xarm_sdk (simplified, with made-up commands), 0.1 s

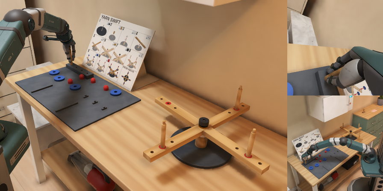R 826 0 61, 0 0 -100, 100 -2 0, 7, tips 15 35 125, 25 56 126, 7 59 126. Base. Camera -559 -531 655, 87 9 -49, 11 -99 1
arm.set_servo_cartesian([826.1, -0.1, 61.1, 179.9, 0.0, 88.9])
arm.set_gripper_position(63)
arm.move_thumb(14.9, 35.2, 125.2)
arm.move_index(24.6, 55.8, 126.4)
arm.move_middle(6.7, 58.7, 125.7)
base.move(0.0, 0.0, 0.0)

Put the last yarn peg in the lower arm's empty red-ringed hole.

arm.set_servo_cartesian([826.1, -0.1, 60.8, 179.9, 0.2, 88.8])
arm.set_gripper_position(0)
arm.move_thumb(15.9, 43.2, 122.2)
arm.move_index(23.6, 52.8, 124.4)
arm.move_middle(6.7, 55.8, 123.8)
